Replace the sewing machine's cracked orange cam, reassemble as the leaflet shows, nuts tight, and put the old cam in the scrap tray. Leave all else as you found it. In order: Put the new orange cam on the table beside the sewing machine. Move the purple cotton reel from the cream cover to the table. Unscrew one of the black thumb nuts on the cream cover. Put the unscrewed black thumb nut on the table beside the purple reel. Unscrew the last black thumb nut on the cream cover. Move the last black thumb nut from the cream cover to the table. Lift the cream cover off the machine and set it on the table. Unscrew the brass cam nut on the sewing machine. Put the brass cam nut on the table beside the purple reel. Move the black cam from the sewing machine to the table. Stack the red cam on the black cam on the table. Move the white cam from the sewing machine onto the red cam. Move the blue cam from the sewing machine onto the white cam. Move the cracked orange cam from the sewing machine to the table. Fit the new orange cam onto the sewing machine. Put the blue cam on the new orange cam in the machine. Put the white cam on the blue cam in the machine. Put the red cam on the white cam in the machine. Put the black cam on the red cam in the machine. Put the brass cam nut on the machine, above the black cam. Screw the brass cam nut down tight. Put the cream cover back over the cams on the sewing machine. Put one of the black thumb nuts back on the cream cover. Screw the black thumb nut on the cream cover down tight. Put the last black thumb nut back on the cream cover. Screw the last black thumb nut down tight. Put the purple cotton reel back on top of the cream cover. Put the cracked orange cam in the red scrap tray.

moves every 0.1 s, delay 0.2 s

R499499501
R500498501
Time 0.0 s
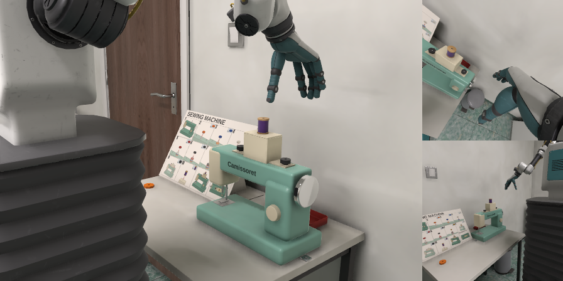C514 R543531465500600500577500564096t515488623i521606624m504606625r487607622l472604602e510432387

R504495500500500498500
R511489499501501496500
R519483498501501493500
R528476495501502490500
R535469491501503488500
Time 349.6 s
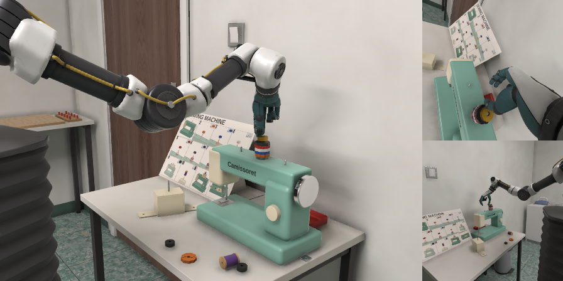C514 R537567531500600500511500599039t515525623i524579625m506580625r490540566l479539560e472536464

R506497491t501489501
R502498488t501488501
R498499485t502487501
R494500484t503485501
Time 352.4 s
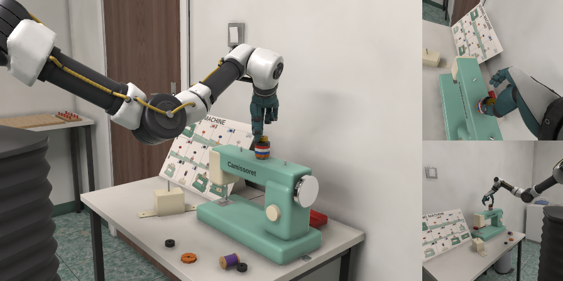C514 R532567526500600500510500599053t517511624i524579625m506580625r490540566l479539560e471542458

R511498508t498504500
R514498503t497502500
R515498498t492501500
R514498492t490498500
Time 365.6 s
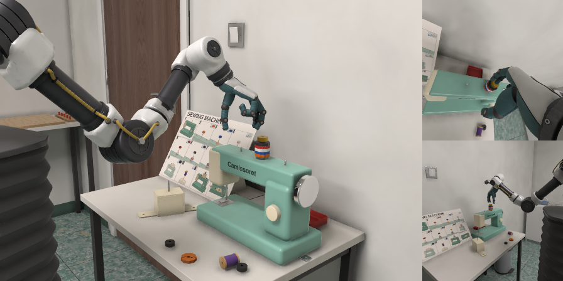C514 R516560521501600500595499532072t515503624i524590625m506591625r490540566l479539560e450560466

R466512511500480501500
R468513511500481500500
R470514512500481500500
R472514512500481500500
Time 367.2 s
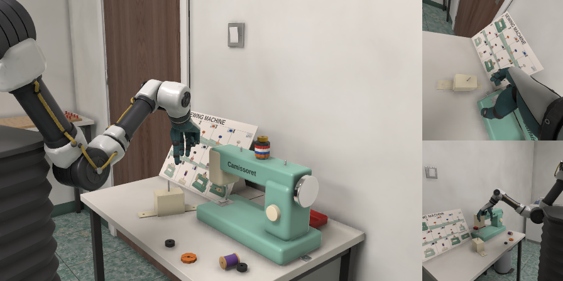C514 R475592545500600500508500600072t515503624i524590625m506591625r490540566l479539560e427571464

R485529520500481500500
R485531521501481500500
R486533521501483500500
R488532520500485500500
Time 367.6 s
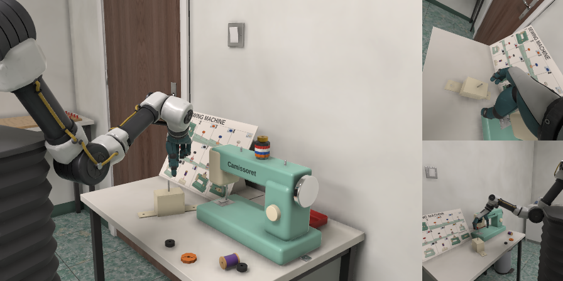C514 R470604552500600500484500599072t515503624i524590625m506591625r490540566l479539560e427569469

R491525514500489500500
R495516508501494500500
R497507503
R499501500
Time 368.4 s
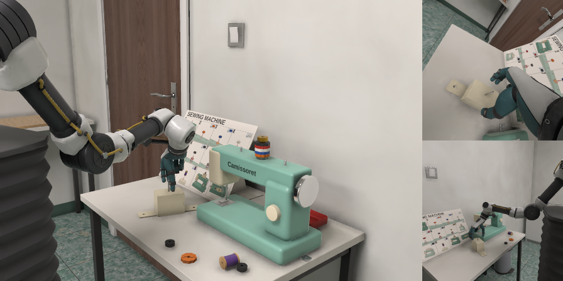C514 R466616558500600500467500595072t515503624i524590625m506591625r490540566l479539560e428565474

R499505500500499500500
R499512500
R499518499500499500500
R499519499500499500500
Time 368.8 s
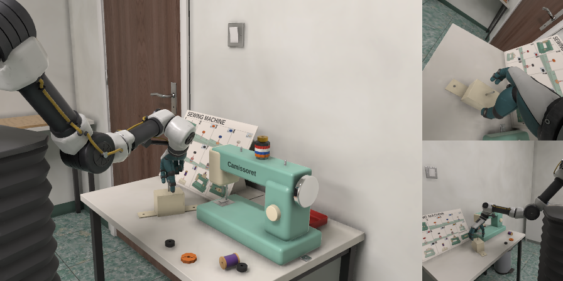C514 R466619559500600500467500594072t515503624i524590625m506591625r490540566l479539560e428565475

R499516499
R499510499
hold
hold
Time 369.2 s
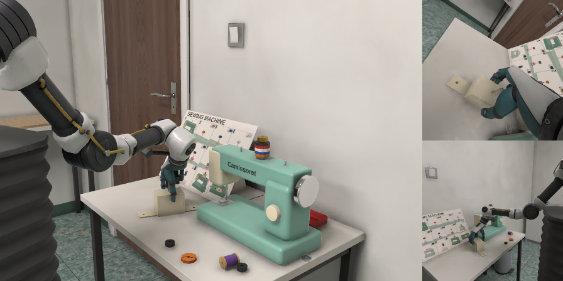C514 R466626558500600500466500594072t515503624i524590625m506591625r490540566l479539560e429564475

hold
R498500499t500507500i500494500m500495500
R497501498
Rt500507500i500494500m500495500
Rt500505500i500494500m500495500
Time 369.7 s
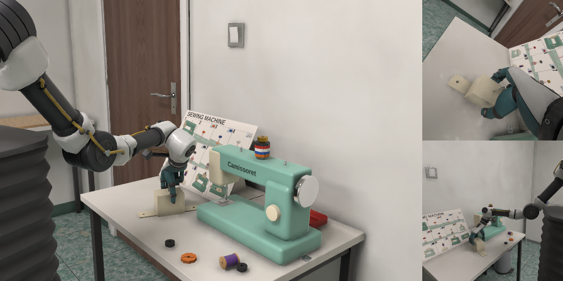C514 R466626558500600500466500594067t515506624i524587625m506588626r490540566l479539560e429565475

Rt500505500i500499500m500495500
Rt500504500m500495500
Rt500500501i500499500m500499500
Rt501508500i499495500m500496499r500500499l500500499
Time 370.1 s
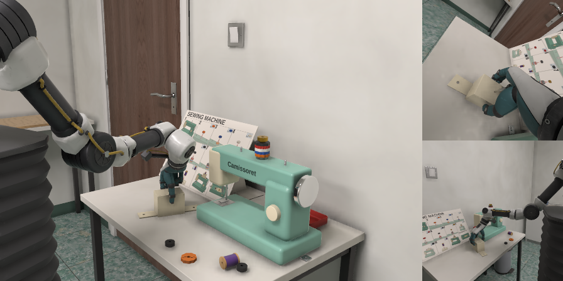C514 R466627558500600500466500594056t515512625i524583625m506583626r490540566l479539560e429565475

Rt501516498i499491499m500492498r500500497l500500497
Rt502522496i499488499m500489497l501500497
Rr500500497
Rt501522496i499488499m500488498r500500497l501501497
hold
Rr500500497
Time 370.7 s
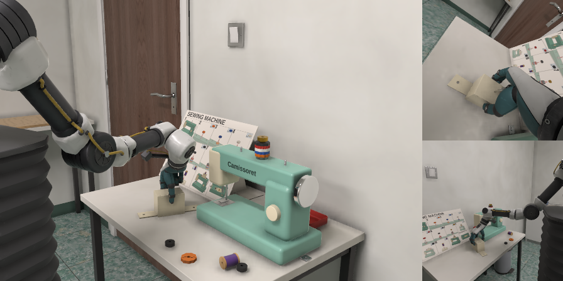C514 R466627558500600500466500594053t515514624i524582625m506582625r490540562l480539556e429565475

Rr500500497l500500498
R499495499
R499489499r500501497l500500498
R498482498
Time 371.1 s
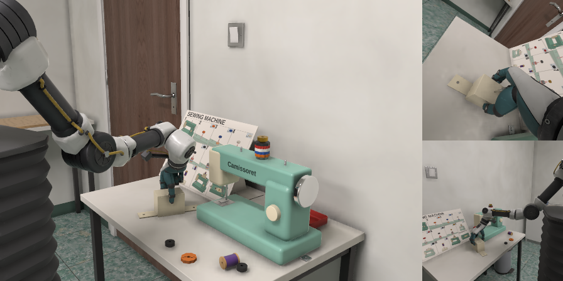C514 R466627558500600500466500594053t515514624i524581625m506582625r491540559l479540554e429565474

R496479495
R494476488500501500500r499501499l500501499
R492471478500502500500
R494465470500504500500
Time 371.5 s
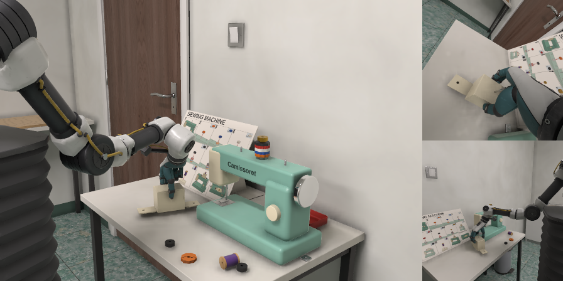C514 R465619555500600500466500594053t515514624i524581625m506582625r490541557l479540552e427568471

R498460466500506500500r500502499l500501499
R504456467500508500500
R509454468499509500500
R514453471499511501500
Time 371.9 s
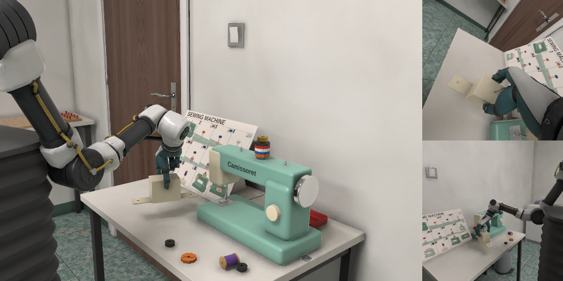C514 R464606544500600501472499596052t515514624i524581625m506582625r490543556l478541551e424574460

R519454473499513501500
R523454476500515500500
R526455478500516500500
R529456480499517500500
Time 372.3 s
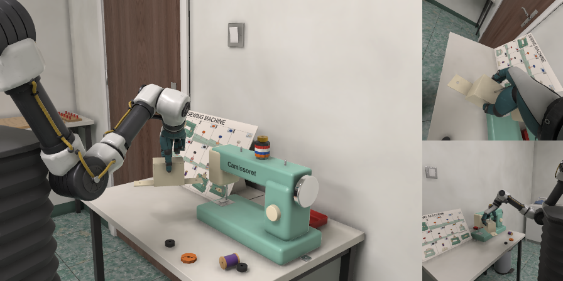C514 R472586531500600500492500600052t515514624i524581625m506582625r490543556l478541551e433574452

R532458483499518500500
R534460485500519500500
R534463488500519500500
R535465489500520500500
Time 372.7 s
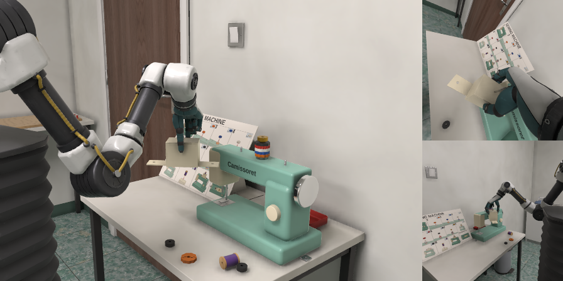C514 R484571524500600500514500599052t515514624i524581625m506582625r490543556l478541551e448568448

R536467491500520499500
R538469492499519499500
R539471494499519499500
R542473495500519500500
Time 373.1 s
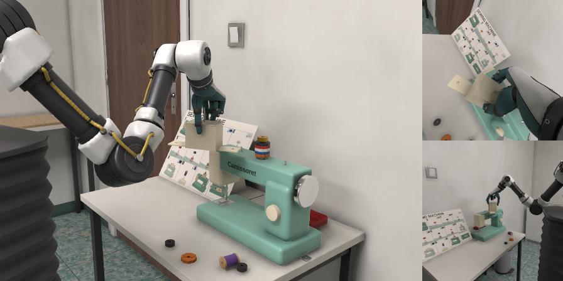C514 R501556520500600500544500590052t515514624i524581625m506582625r490543556l478541551e459560449

R545475496500519500500
R548478497500519499500
R549484499500517499500
R543494500500514499500
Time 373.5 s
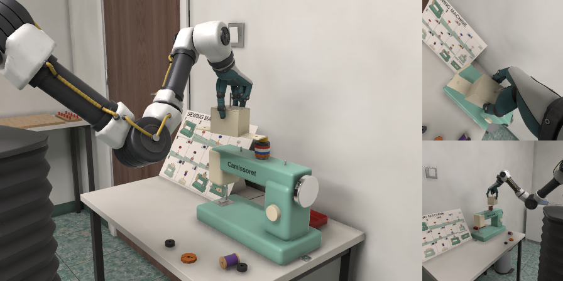C514 R518548519499600500565501576052t515514624i524581625m506582625r490543556l478541551e466551455

R531506501500510499500
R517516501500506499500
R506522501
R499525500
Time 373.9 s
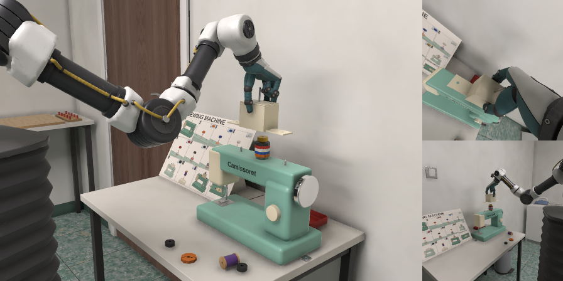C514 R535548519499600500578501563052t515514624i524581625m506582625r490543556l478541551e468545459

R498525500
R498522500
R498516500
R498508500500500499500
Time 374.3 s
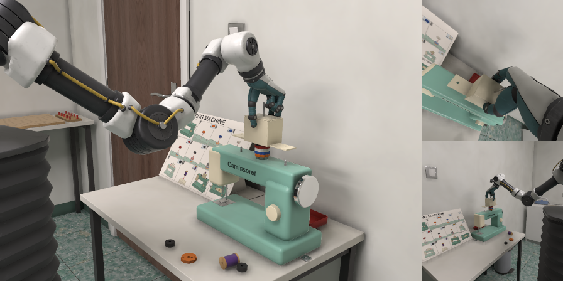C514 R536559519499600500578501562052t515514624i524581625m506582625r490543556l478541551e466550456

R498502500
hold
hold
R498499499
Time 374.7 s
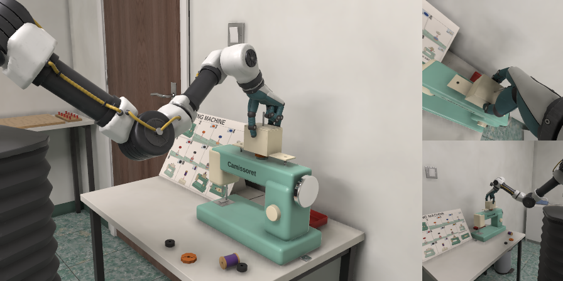C514 R536563519500600500578500562052t515514624i524581625m506582625r490543556l478541551e465552456

R498501499
R499502499
R499501499500501500500
R498500499
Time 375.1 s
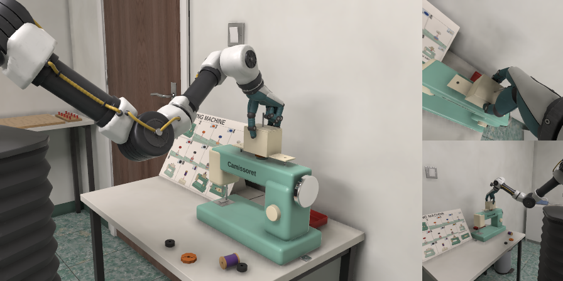C514 R536564519500600500578500562052t515514624i524581625m506582625r490543556l478541551e465552455

hold
hold
hold
R499500500
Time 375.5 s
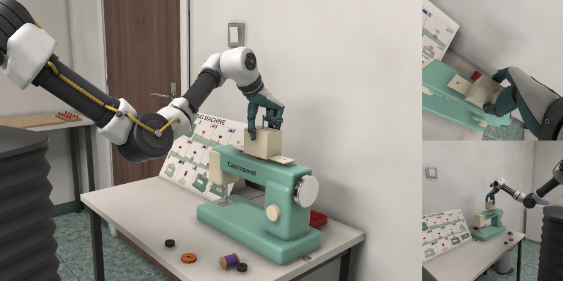C514 R536565519500600500579500562052t515514624i524581625m506582625r490543556l478541551e464552455

R499503500
R498504499
R498503499
hold
hold
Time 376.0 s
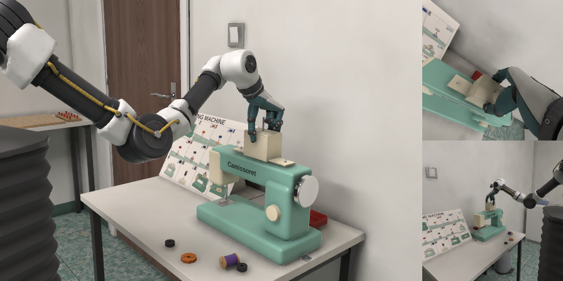C514 R536567519500600499579501562052t515514624i524581625m506582625r490543556l478541551e464553454

hold
R498498500t501511499i500494500m499494499
Rt500501500i500499500m500499500
Rt500498500i500502500m500502500
Rt500496500i500504500m500504500
Rt500491500i500509500m500509500r500499502l500499501
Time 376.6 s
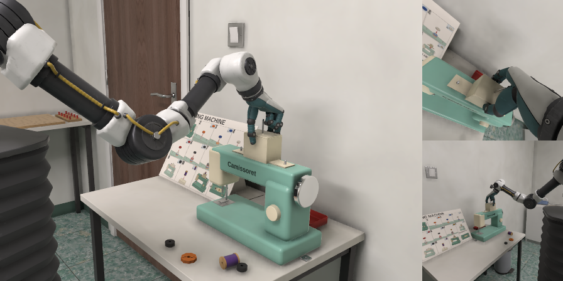C514 R536568519500600500579500562056t514512624i524582625m506583626r490543556l478541551e464553454

Ri500507500m500507500r500496504l500498505
Rt500495500i500503500m500503500r500499505l500499504
Rr500499503l500499503
Rr500501504l501499504
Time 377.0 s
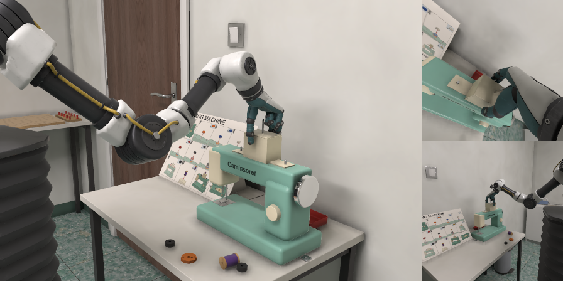C514 R536568519500600500579500562071t514504625i524590625m506590626r490541560l478540555e464553454

Rl501499504
Rr500501503l501500504
Rr500500502
R499496500
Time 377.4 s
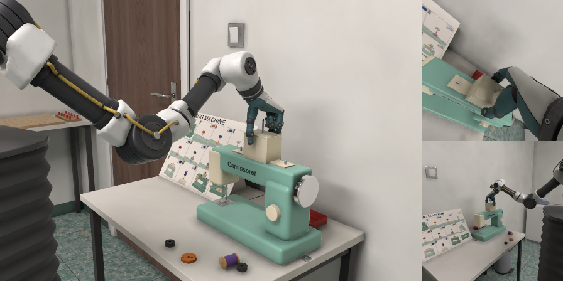C514 R536568519500600500579500562071t514504624i524589625m506590626r490542563l479539559e464553454

R499493500r500499501
R498487500r500499501
R498481499
R499480499r500499501
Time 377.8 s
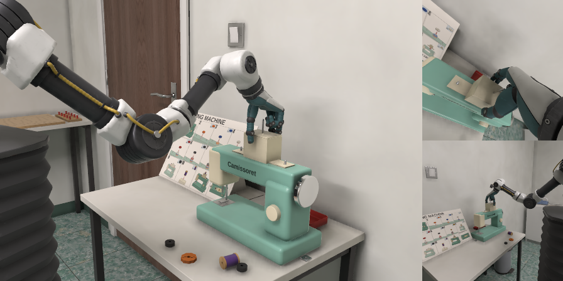C514 R536566519500600500579500562071t514504624i524589625m506590626r490541565l479539560e464552455

R499485499
R498490500
R498495500
hold
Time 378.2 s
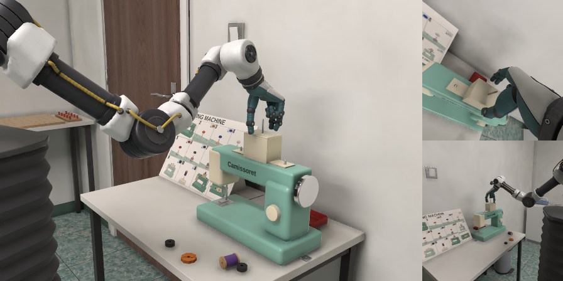C514 R536560519500600500579500562071t514504624i524589625m506590626r490540566l479539560e466550456

hold
R495493501t501505500i500494500m500494500
R490489503500499500500t501511500i500488500m500488500
R477486506499497500500t500511500i500488500m500488500
R464488508499496499500t500510500i500495500m500495500
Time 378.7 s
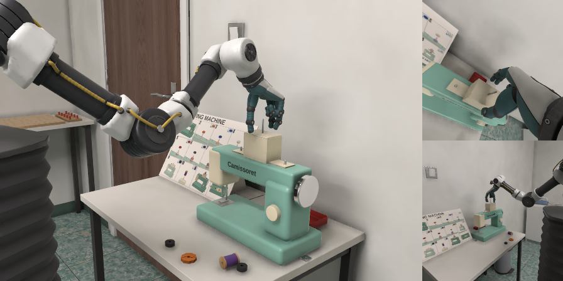C514 R535559519500600500579500562065t515506625i524586625m506586626r490540566l479539560e465550457

R454496507499494499500t500503500i500497500m500496500
R450507503499492499500t500503500
R450518497499490499500i499497500m500497500
R453526492499488499500t500509498i499494499m500495498r500501498l500500498
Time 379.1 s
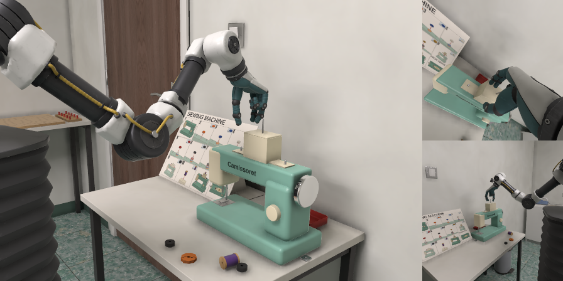C514 R520556522501600499574500567046t515516625i524577626m506577626r490540566l479539560e458557458

R459532489498486499500t500501500i500499500m500500499r499500500l500499500
R462537487498484499500t500499500i500501500m500501500l500500501
R465539486498483499500m500503501r500500501l500500501
R467541486498483498500
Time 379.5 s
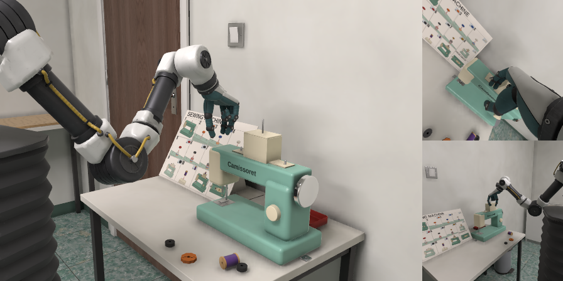C514 R502568519504600497561500579038t515521624i523573625m506574624r490540565l479539559e447569448

R470542486499482498500
R473542486499481498500
R476542486499481497500
R477542486499482497500
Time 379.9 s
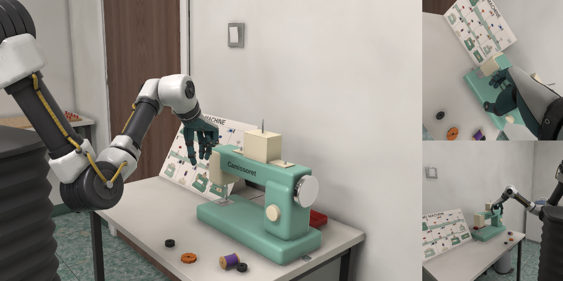C514 R489586512508600496539500592042t515518624i523575625m506576625r490540566l479539560e438575432

R478544486500482498500
R479545487500481498500
R480546487500482497500
R481546488500484497500
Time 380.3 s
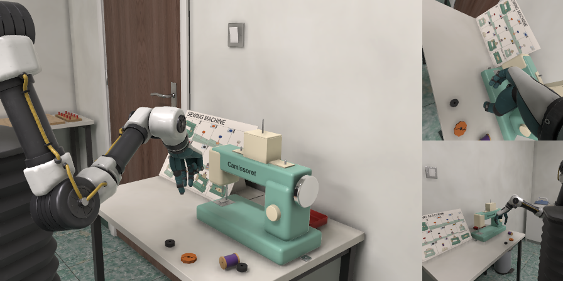C514 R480604507513599498513500599043t515518624i523575625m506576625r490540566l479539560e430577419

R483545490500486498500
R487540492501488498500
R492530495501492499500
R496518498500496499500
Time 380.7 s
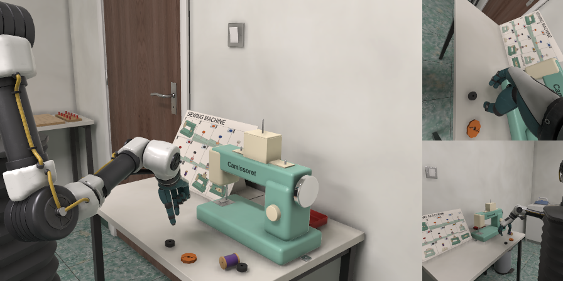C514 R473623502516599501490500600043t515518624i523575625m506576625r490540566l479539560e423578413

R498507500
hold
R499499500
hold
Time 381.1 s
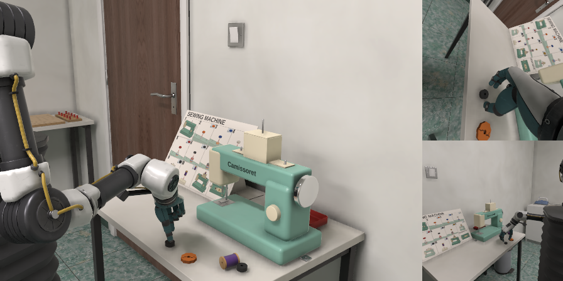C514 R472631501518598503485500599043t515518624i523575625m506576625r490540566l479539560e422578413

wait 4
R500499502
R501499502
hold
hold
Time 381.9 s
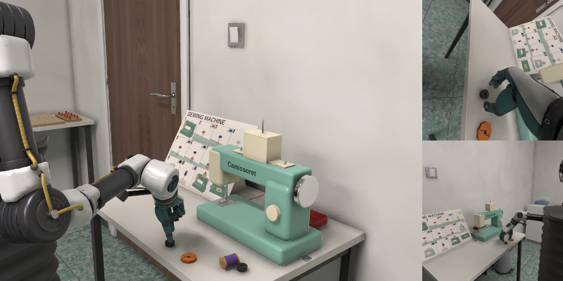C514 R472631501518598503485500599043t515518624i523575625m506576625r490540566l479539560e422578413

R499499501
hold
R499501501
R499505500
R499509500
R499512501
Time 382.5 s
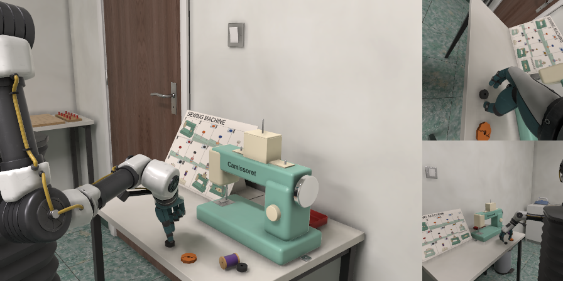C514 R472632501518598503485500599043t515518624i523575625m506576625r490540566l479539560e422578414

R500512501
R499509501
R499504501
R499501500
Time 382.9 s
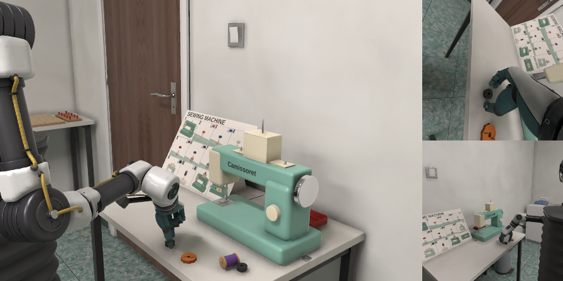C514 R472637501518598503485500599043t515518624i523575625m506576625r490540566l479539560e421579415

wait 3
Ri501500500
R499500500
hold
hold
Rt500505500i500495500m500495500
hold
Rt500505500m500495500
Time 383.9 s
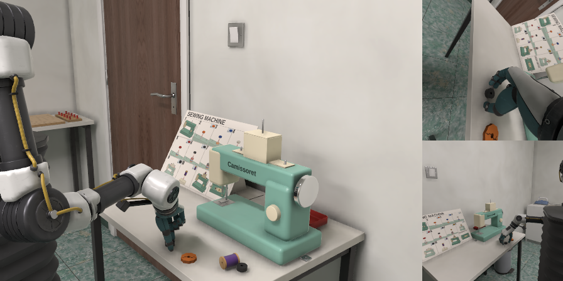C514 R472637501518598503485500599043t515518624i524576625m506576625r490540566l479539560e421579415

Rt500504500i500495500m500495500
Rt500504500i500495500m500495500
Rt500504500i500495500m500495500
Rt500504500i500494500m500495500
